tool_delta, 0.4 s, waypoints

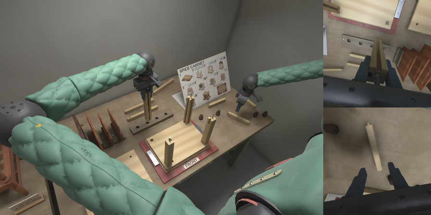R 498 886 814, 0 100 0, -58 0 -81, 48. L -67 677 695, 0 100 1, -85 0 -53, 30. Base. Camera 998, 1 74 67, 100 -1 0

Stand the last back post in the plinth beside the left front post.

R500500500 L578527530500500501470 B500500500
